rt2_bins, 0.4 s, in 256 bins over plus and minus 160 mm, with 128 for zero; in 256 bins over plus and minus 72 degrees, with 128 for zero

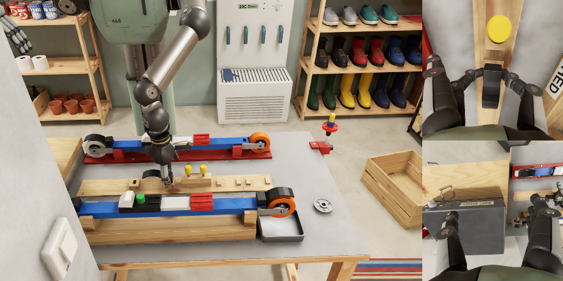R 504 -319 450, 0 0 -100, 0 100 0, 126, tips 0 -75 145, 23 74 147, 0 74 147, -23 74 147. L 650 146 46, 0 6 -100, 100 -2 0, 24, tips 0 22 143, 23 -92 138, 0 -20 145, -23 -91 139. Base. Camera 1441 266 768, -81 3 -59, 4 100 -2

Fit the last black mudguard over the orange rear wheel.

0 128 128 128 128 128 128 0 128 128 128 128 128 128 128 128 128 128 128 128 128 128 149 128 128 128 236 128 128 128 128 131 129 128 129 127 128 129 130 128 128 128
